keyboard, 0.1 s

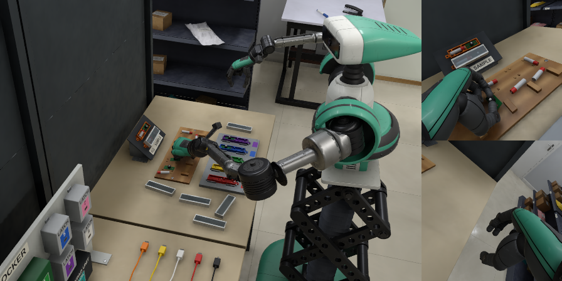R 176 990 1849, 0 100 0, -97 0 23, 40, tips 15 20 125, 24 75 126, 7 75 125, -10 41 66, -21 39 60. L -34 1089 1451, 6 90 44, 85 18 -48, 1, tips 18 -34 106, 18 -57 108, 6 -45 65, -10 -41 58, -21 -40 53. Base. Camera 1946, 3 57 82, 100 -6 0

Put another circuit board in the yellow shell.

L> d13 r3 s8 k2 j1 x1
